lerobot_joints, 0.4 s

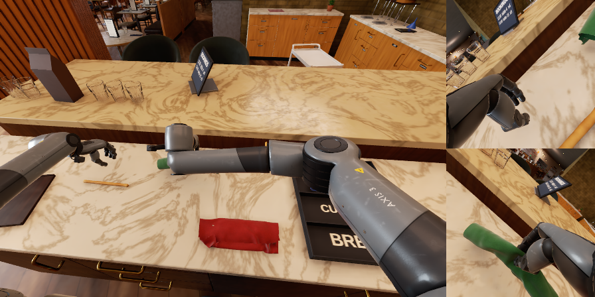R joints 79 10 -87 80 41 -72 91, 573 186 129, 0 0 -100, 99 11 0, 0, tips 16 37 124, 24 51 125, 6 51 125, -13 55 120. L joints 14 71 -21 76 89 -41 -24, 579 548 62, 5 -2 -100, -97 22 -5, 26, tips 17 -27 123, 25 -68 124, 6 -70 125, -15 -69 121. Torso joints 809. Base. Head 6 46. Camera 131 8 646, 69 7 -72, 10 -100 0
{"right_j1.pos": 78.8, "right_j2.pos": 10.3, "right_j3.pos": -86.9, "right_j4.pos": 79.7, "right_j5.pos": 40.8, "right_j6.pos": -72.4, "right_j7.pos": 91.0, "right_grip.pos": 0, "right_thumb_x.pos": 16.0, "right_thumb_y.pos": 36.9, "right_thumb_z.pos": 123.6, "right_index_x.pos": 23.8, "right_index_y.pos": 51.0, "right_index_z.pos": 125.0, "right_middle_x.pos": 5.6, "right_middle_y.pos": 51.5, "right_middle_z.pos": 124.7, "right_ring_x.pos": -13.3, "right_ring_y.pos": 54.7, "right_ring_z.pos": 119.7, "left_j1.pos": 14.0, "left_j2.pos": 71.0, "left_j3.pos": -21.4, "left_j4.pos": 76.1, "left_j5.pos": 89.5, "left_j6.pos": -41.0, "left_j7.pos": -23.5, "left_grip.pos": 27, "left_thumb_x.pos": 16.9, "left_thumb_y.pos": -26.6, "left_thumb_z.pos": 123.1, "left_index_x.pos": 25.5, "left_index_y.pos": -68.2, "left_index_z.pos": 124.5, "left_middle_x.pos": 5.6, "left_middle_y.pos": -70.1, "left_middle_z.pos": 124.6, "left_ring_x.pos": -14.6, "left_ring_y.pos": -69.3, "left_ring_z.pos": 120.9, "t1.pos": 809.3, "forward.pos": 0.0, "left.pos": 0.0, "turn_left.pos": 0.0, "pan.pos": 5.6, "tilt.pos": 45.8}

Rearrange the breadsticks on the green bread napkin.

{"right_j1.pos": 80.0, "right_j2.pos": 5.6, "right_j3.pos": -86.6, "right_j4.pos": 70.2, "right_j5.pos": 42.6, "right_j6.pos": -68.2, "right_j7.pos": 86.2, "right_grip.pos": 0, "right_thumb_x.pos": 19.2, "right_thumb_y.pos": 57.8, "right_thumb_z.pos": 115.6, "right_index_x.pos": 22.8, "right_index_y.pos": 37.3, "right_index_z.pos": 119.2, "right_middle_x.pos": 5.6, "right_middle_y.pos": 45.2, "right_middle_z.pos": 121.6, "right_ring_x.pos": -13.4, "right_ring_y.pos": 54.5, "right_ring_z.pos": 119.6, "left_j1.pos": 21.4, "left_j2.pos": 66.1, "left_j3.pos": -21.6, "left_j4.pos": 69.1, "left_j5.pos": 93.0, "left_j6.pos": -46.9, "left_j7.pos": -36.1, "left_grip.pos": 29, "left_thumb_x.pos": 17.0, "left_thumb_y.pos": -24.6, "left_thumb_z.pos": 123.1, "left_index_x.pos": 25.5, "left_index_y.pos": -69.2, "left_index_z.pos": 124.5, "left_middle_x.pos": 5.6, "left_middle_y.pos": -69.1, "left_middle_z.pos": 124.6, "left_ring_x.pos": -15.0, "left_ring_y.pos": -69.2, "left_ring_z.pos": 121.0, "t1.pos": 809.3, "forward.pos": 0.1, "left.pos": 0.0, "turn_left.pos": 0.0, "pan.pos": 5.6, "tilt.pos": 45.8}
